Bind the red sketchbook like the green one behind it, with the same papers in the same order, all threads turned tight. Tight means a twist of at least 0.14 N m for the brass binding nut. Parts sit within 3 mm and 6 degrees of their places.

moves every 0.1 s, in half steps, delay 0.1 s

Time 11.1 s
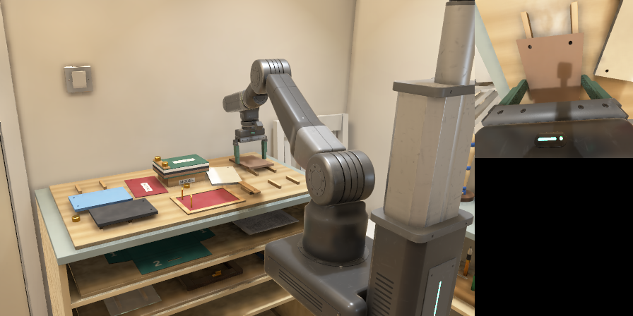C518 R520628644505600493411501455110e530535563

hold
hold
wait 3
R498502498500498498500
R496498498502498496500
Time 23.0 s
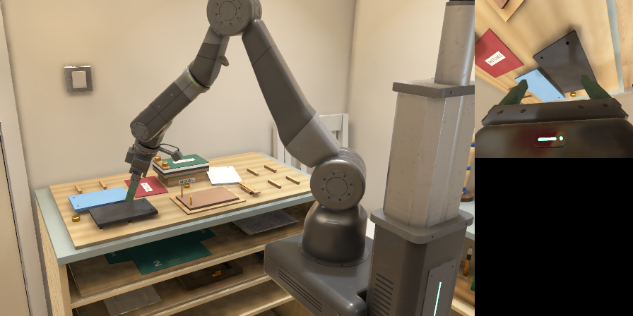C518 R426614531464592516517524404110e501492489

R469508487522446496500
R483508492514466499500
R494504495508484499500
R498500498502494500500
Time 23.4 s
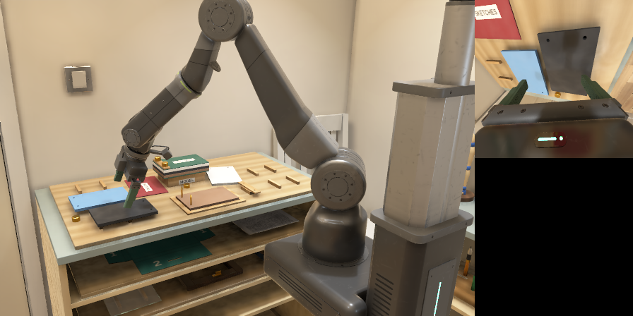C518 R421616529461591517544534417110e498495488

hold
hold
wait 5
R504496500
hold
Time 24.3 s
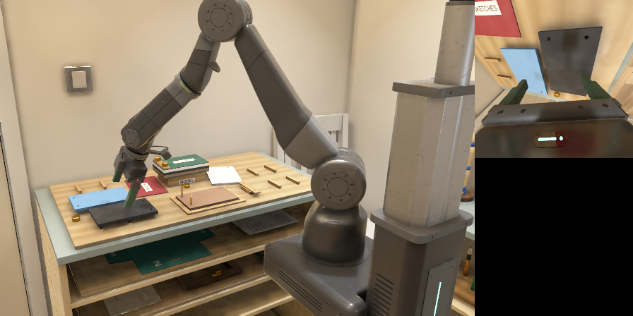C518 R421616529461591516545534417110e498494488

hold
hold
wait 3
R502502498499500494500
R504506496495500488500
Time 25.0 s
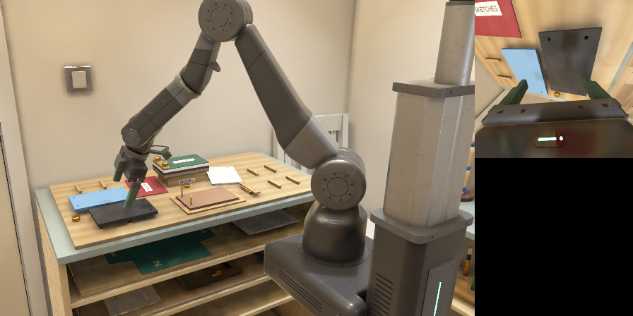C518 R421616529463591516545533417110e498495488

R505512494490500481500
R507514495486500477500
R507518493484500472500
R507518493485500470500
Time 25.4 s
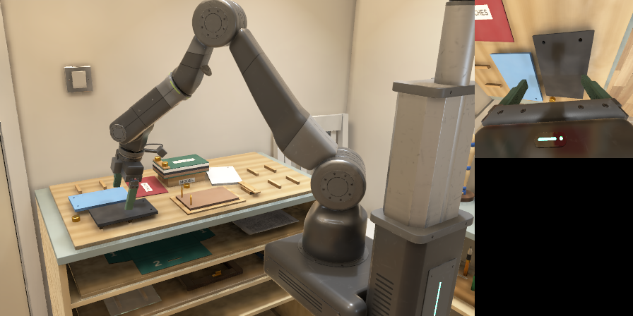C518 R422619528476597508549520415110e495497489

R507518491485500470500
R507516491484500472500
R507512493488500477500
R507510495491500483500
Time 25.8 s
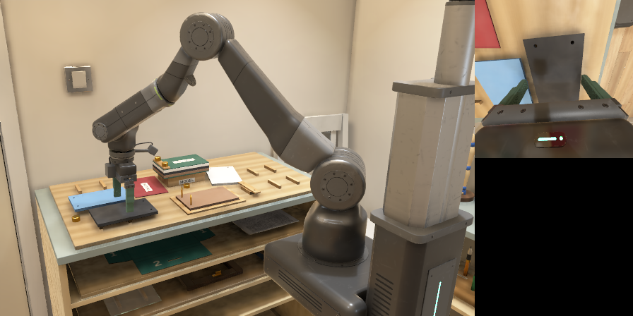C518 R423623526499600497551497414110e487506493

R504512496499500492500
R502514498504500500500
R502512498
R504508498502500502500
